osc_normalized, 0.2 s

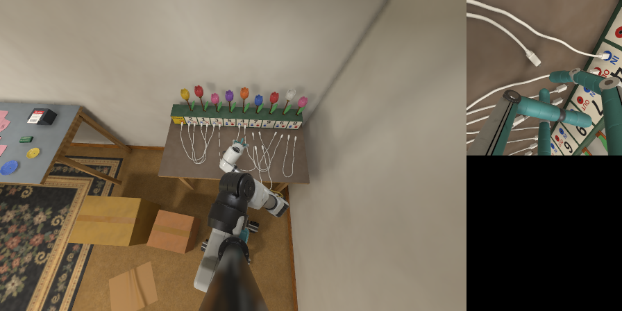R 104 -611 916, -3 -64 -77, -3 -77 64, 43, tips 0 54 154, 13 7 199, -13 8 200. Base. Head -72 66. Camera -11 -65 1991, 12 -38 -91, -95 -31 0

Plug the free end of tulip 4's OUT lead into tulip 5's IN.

[0.000, 0.000, 0.000, 0.000, 0.000, 0.000, 0.47, 0.000, 0.000, 0.000, 0.006, 0.003, 0.000, 0.000, 0.000, 0.000, 0.000, 0.000, 0.000, 0.000, 0.000]
